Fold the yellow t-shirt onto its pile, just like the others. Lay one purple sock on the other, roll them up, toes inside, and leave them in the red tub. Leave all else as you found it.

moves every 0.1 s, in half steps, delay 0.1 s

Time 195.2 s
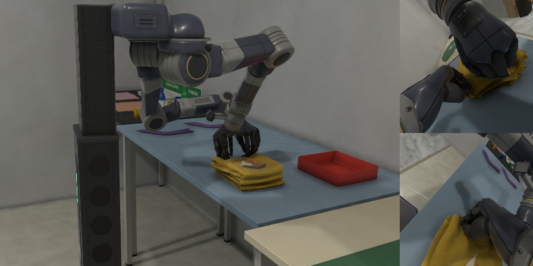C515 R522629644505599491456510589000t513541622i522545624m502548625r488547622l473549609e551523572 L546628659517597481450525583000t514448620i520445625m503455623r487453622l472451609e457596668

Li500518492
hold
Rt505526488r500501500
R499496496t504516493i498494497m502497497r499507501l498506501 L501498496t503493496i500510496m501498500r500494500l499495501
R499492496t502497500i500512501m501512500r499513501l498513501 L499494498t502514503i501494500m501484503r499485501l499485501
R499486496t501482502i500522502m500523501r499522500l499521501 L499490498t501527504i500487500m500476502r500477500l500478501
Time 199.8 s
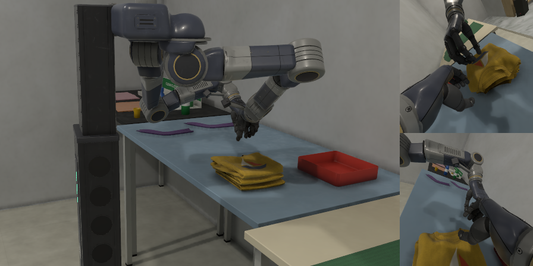C515 R538604643481589541510460591037t515521624i521573625m504572625r487573622l472575609e566529534 L543611668514598486450520584037t515479625i521427625m504427625r488427621l472425609e457590676

R560472493514530504500 L498488501502500501500
R564472490513532503500e500506469 L501488502503500503500e504496505
R567472486511534503500 L501488502e506488515
R566474484511532503500 L500488500501502502500
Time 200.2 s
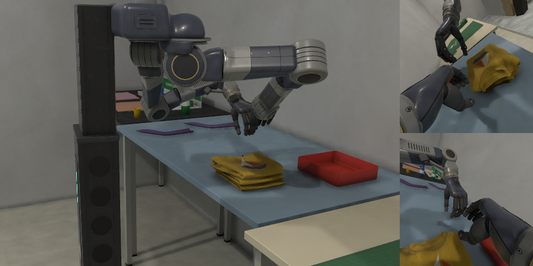C515 R552597642490584554533452581037t515521624i521573625m504572625r487573622l472575609e566530527 L543609669513598487449517584037t515479625i521427625m504427625r488427621l472425609e458589678

R565474482509532502500 L500488500502500501500
R565474482507532502500 L501488498502500501500
R561476479506530500500 L501488498502500501500
R557478480504530501500 L502490499503500503500
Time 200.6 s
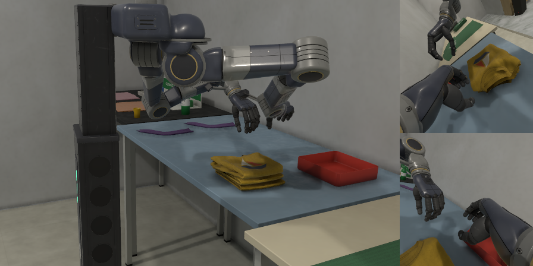C515 R568591639502580561553448567037t515521624i521573625m504572625r487573622l472575609e566527523 L543607669511599488450516585037t515479625i521427625m504427625r488427621l472425609e458586680

R550478480502528501500 L504490499
R545480481500526500500e499486502 L505488496502500501500
R543482482500526500500 L506488492502500501500
R543482482498524501500 L509490489502502501500
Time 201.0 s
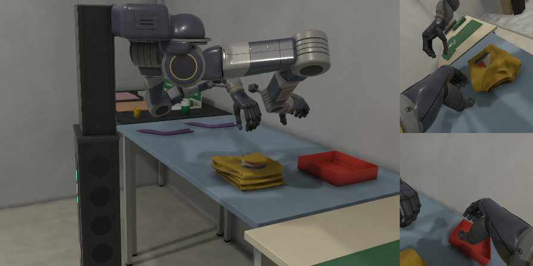C515 R580587635515578560566447553037t515521624i521573625m504572625r487573622l472575609e565523522 L544605669509599490449513585037t515479625i521427625m504427625r488427621l472425609e460585682

R544486479496524501500 L513490486502502501500
R547490474494526502500 L517488485502500501500
R546494471493526504500e494468516 L518490483502500501500
R547496468493526504500e494466514 L521490480502502501500
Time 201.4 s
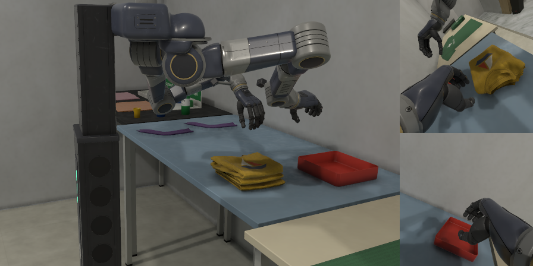C515 R591584630525580555576449540037t515521624i521573625m504572625r487573622l472575609e565518524 L547602667508599492450511586037t515479625i521427625m504427625r488427621l472425609e463583683

R547498466493526504500e494472514 L523490477503502503500
R546500464491526505500 L524490475
R544502463490524507500 L526492474502502501500
R541504460488524508500e501502496 L527492472502502501500
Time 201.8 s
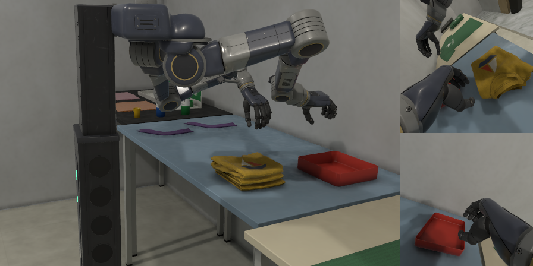C515 R602584623531584544585454527037t515521624i521573625m504572625r487573622l472575609e563512526 L552601662506600494451508587037t515479625i521427625m504427625r488427621l472425609e469580684

R536508459488524510500e501504498 L527492470502502501500
R534510459491524511500 L529492469502502501500
R531508462491522511500 L529492471502502501500
R527510463489520511500e501502504 L529492471
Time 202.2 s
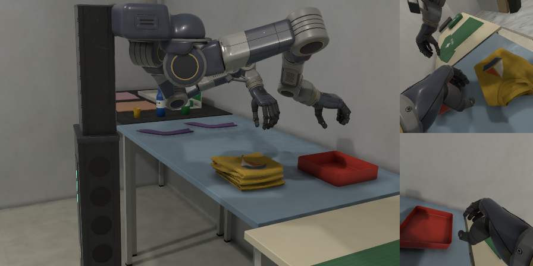C515 R611586613532590531592463514037t515521624i521573625m504572625r487573622l472575609e563511526 L559599656504600495452506588037t515479625i521427625m504427625r488427621l472425609e477578684

R521510465489518511500e503512497 L529492469502502501500
R517510466489516513500e504514499 L529492469
R514510469489516513500e502504506 L529494469
R510510470489516513500e501500510 L527494470502502501500
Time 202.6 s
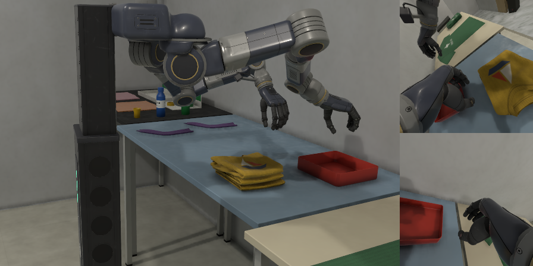C515 R617589605526595519596473503037t515521624i521573625m504572625r487573622l472575609e563512526 L566598650502600497453504588037t515479625i521427625m504427625r488427621l472425609e484574684

R506510476491514513500e500502508 L525494472
R504510478491512513500e500504508 L526494474
R502510479491510513500 L524496475500502500500
R501508481493510512500 L522496475502502501500
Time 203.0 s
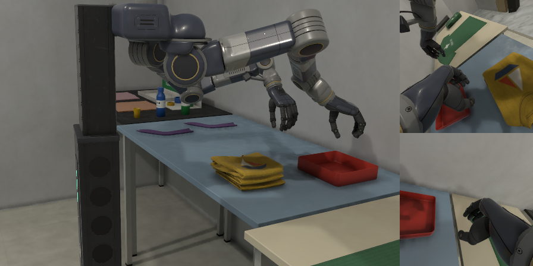C515 R618592599518598509598483494037t515521624i521573625m504572625r487573622l472575609e563512527 L573597643501600498454503589037t515479625i521427625m504427625r488427621l472425609e492572682

R498508486495508512500 L520496476
R494506487495508512500 L519496478
R495506489495506512500 L517494481500502500500
R493506491495506512500 L515496481
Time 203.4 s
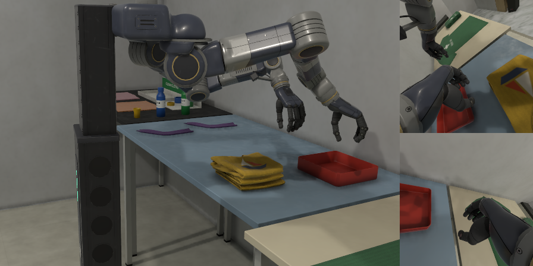C515 R618594596508600504599492488037t515521624i521573625m504572625r487573622l472575609e563513528 L578596638500600499455501589037t515479625i521427625m504427625r488427621l472425609e497569679

R493504491494506510500 L514496484502502499500e521484492
R494504493496504507500 L513496486e517484495
L506498490
hold
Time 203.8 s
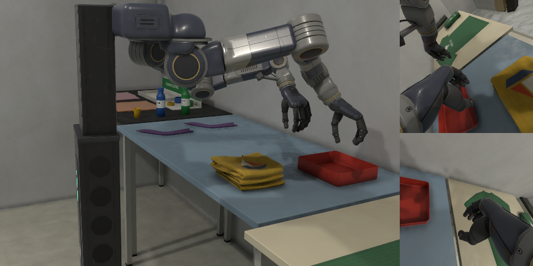C515 R617595594501600500599499484037t515521624i521573625m504572625r487573622l472575609e564514529 L582595635500600500456500590037t515479625i521427625m504427625r488427621l472425609e502566678

R498498499500500500500
hold
R498498499
hold
L498498501
L496498501
hold
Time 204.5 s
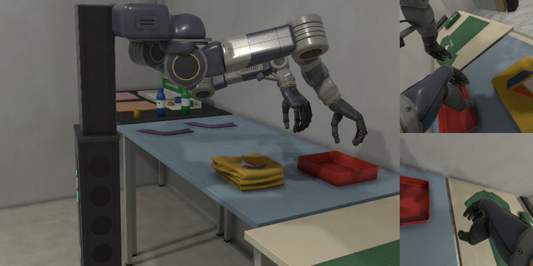C515 R617596594500600500599500484037t515521624i521573625m504572625r487573622l472575609e564514529 L582595635500600500456500590037t515479625i521427625m504427625r488427621l472425609e502566678

hold
hold
B500502501
B502507504
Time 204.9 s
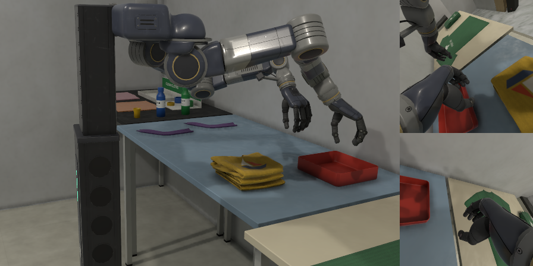C515 R617596594500600500599500484037t515521624i521573625m504572625r487573622l472575609e564514529 L582595635500600500456500590037t515479625i521427625m504427625r488427621l472425609e502566678

B504513508
B505520512
B507528517
B509535521
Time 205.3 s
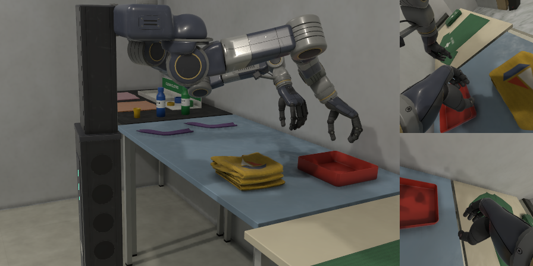C515 R616596605500600500599500487037t515521624i521573625m504572625r487573622l472575609e564514537 L579595645500600500454500589037t515479625i521427625m504427625r488427621l472425609e499566684

B510540524
L497500503 B511546527
B512551530
B513555533
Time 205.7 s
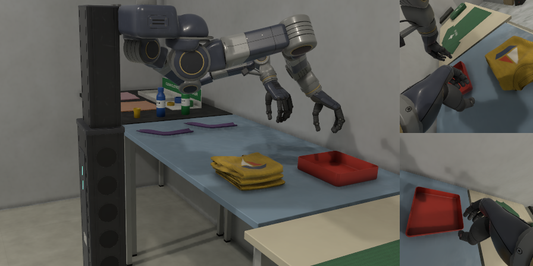C515 R610596638500600500600500495037t515521624i521573625m504572625r487573622l472575609e565514564 L571595675500600500447500585037t515479625i521427625m504427625r488427621l472425609e488566706

B514559536
B514563537
B515565538
B515566540
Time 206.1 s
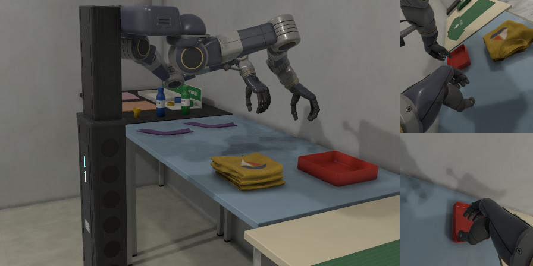C515 R598596683500600500600500506037t515521624i521573625m504572625r487573622l472575609e561514603 L555596715500600500438500578037t515479625i521427625m504427625r488427621l472425609e470566735

B515567541
B515568541
B516568540
B516566539
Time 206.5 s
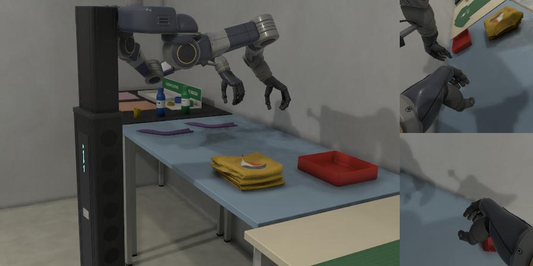C515 R579596731500600500598500519037t515521624i521573625m504572625r487573622l472575609e553514646 L532596757500600500428500570037t515479625i521427625m504427625r488427621l472425609e445566766

B515564538
B514561537
B513557534
B512553532
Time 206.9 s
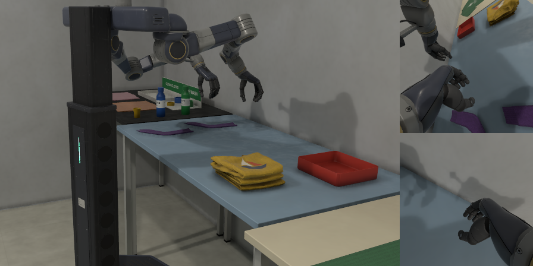C515 R555596774500600500595500530037t515521624i521573625m504572625r487573622l472575609e539514687 L506596794501600500421501561037t515479625i521427625m504427625r488427621l472425609e418566793

B511548529
B511543526
B510537522
L503498495501500502500 B508531519
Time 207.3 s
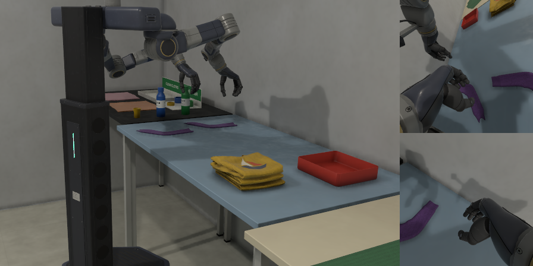C515 R535595803500600500592500539037t515521624i521573625m504572625r487573622l472575609e526514717 L483596819501600500416501554037t515479625i521427625m504427625r488427621l472425609e395566811

B506525515
B504518510
B502510506
hold
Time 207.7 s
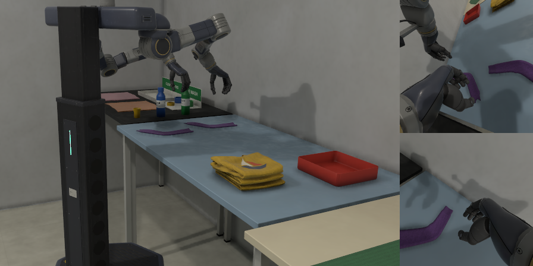C515 R524596816500600500591500542037t515521624i521573625m504572625r487573622l472575609e517514732 L472596830500600500413500550037t515479625i521427625m504427625r488427621l472425609e383566820

hold
hold
hold
hold
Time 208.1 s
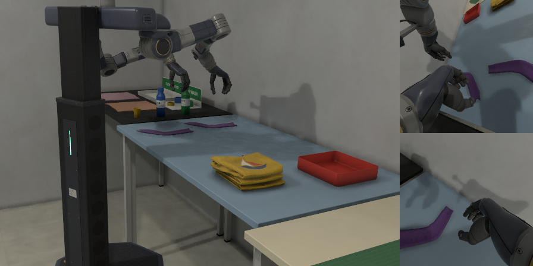C515 R525596816500600500591500542037t515521624i521573625m504572625r487573622l472575609e517514733 L472595830500600500413500550037t515479625i521427625m504427625r488427621l472425609e382566821

hold
hold
hold
hold
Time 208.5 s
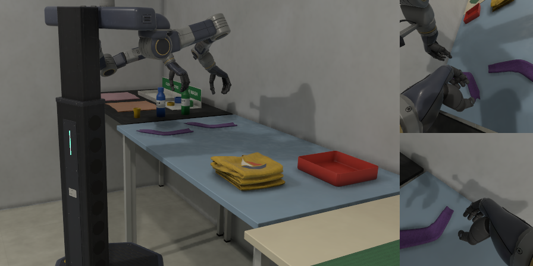C515 R524596816500600500591500542037t515521624i521573625m504572625r487573622l472575609e517514733 L472595830500600500413500550037t515479625i521427625m504427625r488427621l472425609e382566821

R499504498 L499504498
R499516498e499522502 L498516499e504516501
R498532499e499538502 L498532499e504534501
R499544498e499548502 L499544498e504544499
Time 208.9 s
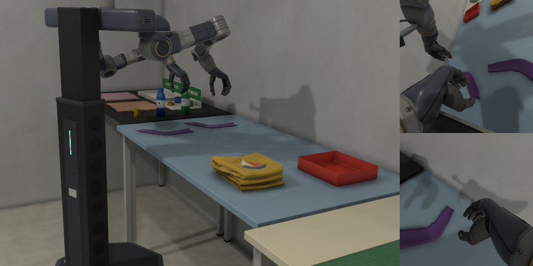C515 R524599816500600500591500542037t515521624i521573625m504572625r487573622l472575609e517516733 L472599830500600500413500550037t515479625i521427625m504427625r488427621l472425609e382568821

R499550498e499552504 L499552498e503546497
R499546498e499550504 L499548498e502542499
R499542498e499546502 L499542498e502540499
R498538499e499544502 L498538499e504540499
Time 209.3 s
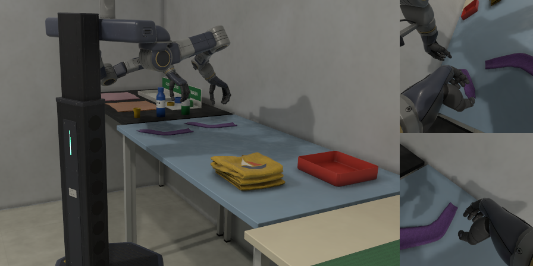C515 R524609816500600500591500542037t515521624i521573625m504572625r487573622l472575609e517527733 L472610830500600500413500550037t515479625i521427625m504427625r488427621l472425609e382578820

R497532497e499540502 L497532497e504536501
R499520498e498530501 L499518496e504526505
L499504498
hold
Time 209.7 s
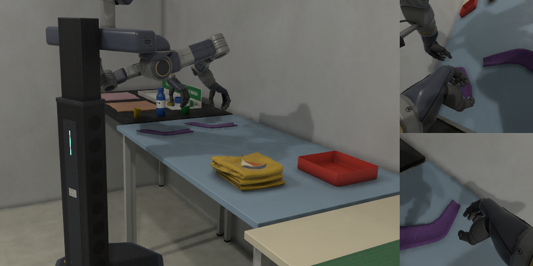C515 R524616816500600500591500542037t515521624i521573625m504572625r487573622l472575609e517534733 L472616830500600500413500550037t515479625i521427625m504427625r488427621l472425609e382586821

R497498497
hold
hold
R505504505 L506506500
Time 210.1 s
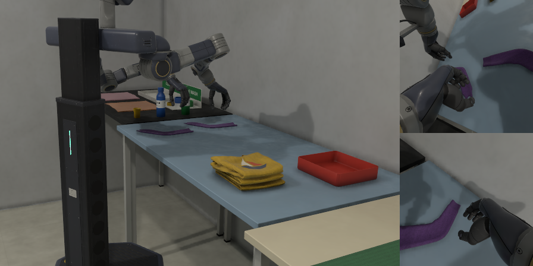C515 R524616816500600500591500542037t515521624i521573625m504572625r487573622l472575609e517534733 L472615830500600500413500550037t515479625i521427625m504427625r488427621l472425609e382586821

R514510513 L515510502
R517514518 L521514502
R520516521 L524516504500502500500
R523520525 L526520505
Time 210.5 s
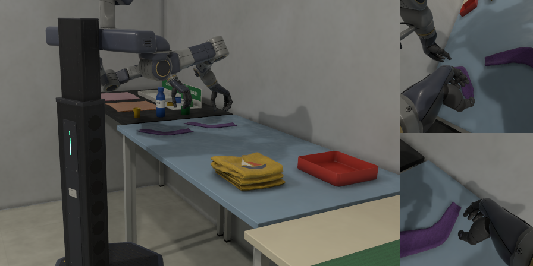C515 R527618820500600500591500542037t515521624i521573625m504572625r487573622l472575609e516537735 L476618831500600500413500550037t515479625i521427625m504427625r488427621l472425609e385586821

R524522527 L531522506
R524522527 L531524506
R526524526e482530526 L530524504502502499500
R523526525 L528526505
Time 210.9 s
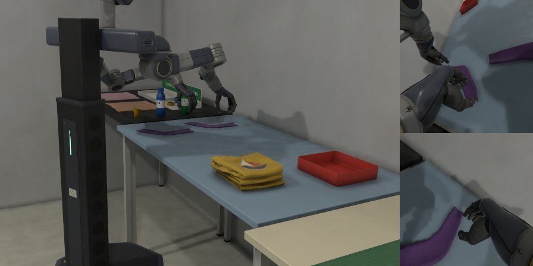C515 R533623826500600500591500543037t515521624i521573625m504572625r487573622l472575609e514544739 L483623833499600499414500551037t515479625i521427625m504427625r488427621l472425609e392585819

R521526523 L524526504
R517526518 L521526502
R514526515 L517526501
R511526509 L513526503
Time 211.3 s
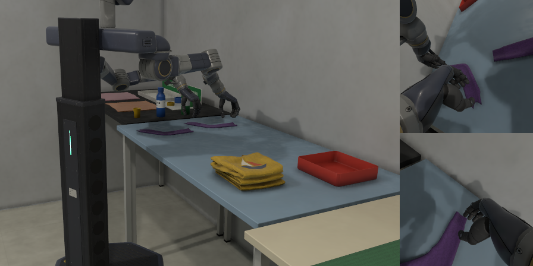C515 R538630831500600499591500542037t515521624i521573625m504572625r487573622l472575609e510551744 L489630834499600500414500551037t515479625i521427625m504427625r488427621l472425609e398584817

R506524507 L509526502
R504522505 L508524498
R502522501 L504522499
R502518499 L501518498
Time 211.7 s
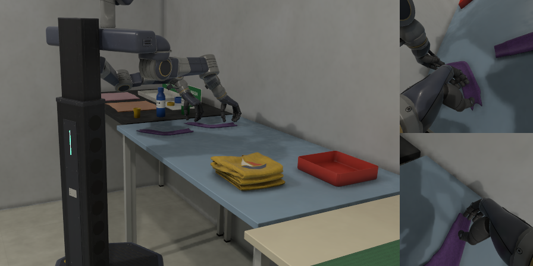C515 R540636833500600500591500542037t515521624i521573625m504572625r487573622l472575609e507557747 L491636835500600500414500551037t515479625i521427625m504427625r488427621l472425609e402585815

R499514498 L499514498
R498510499 L499512498
R497508497 L499508498
R499506496 L498506499
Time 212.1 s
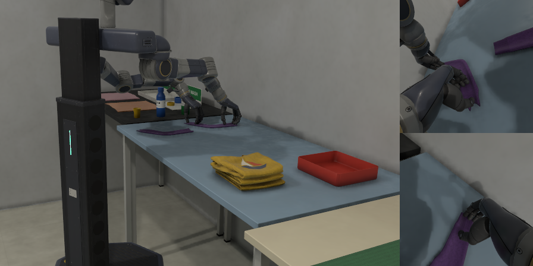C515 R540639833500600500590500543037t515521624i521573625m504572625r487573622l472575609e506560747 L492639835500600500414500551037t515479625i521427625m504427625r488427621l472425609e403585814

R499504498 L497504497
L497504497
Rm500501500
L498504499
Rt501500500 Li501499501
Rt501504500i500497500m500497500r500496500l500495500 Lt500495500i501503501m500504501r500503500l500504500
